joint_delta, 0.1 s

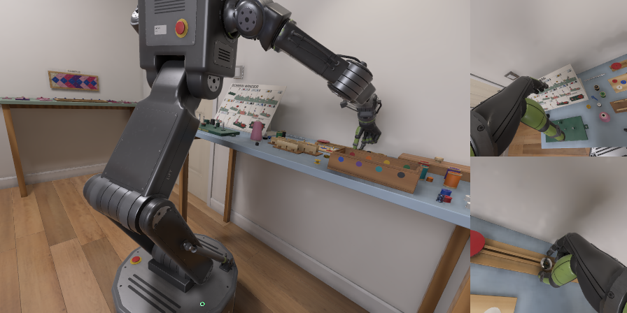R joints 24 59 -24 66 54 -45 27, 521 -568 822, 6 11 -99, 88 -48 0, 25, tips 16 19 125, 15 75 126, 6 43 74, -10 40 66, -21 39 59. L joints 142 10 -93 103 -76 86 -87, 357 -57 1259, 0 0 -100, -100 0 0, 96, tips 15 12 123, 21 -106 124, 4 -106 125, -13 -107 122, -28 -104 102. Torso joints 457. Base. Camera -575 -528 1005, 85 45 -28, 49 -87 9

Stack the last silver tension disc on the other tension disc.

R500500500500499500501497t500503500i500496500m500500500r500500499l500500500 B500500500
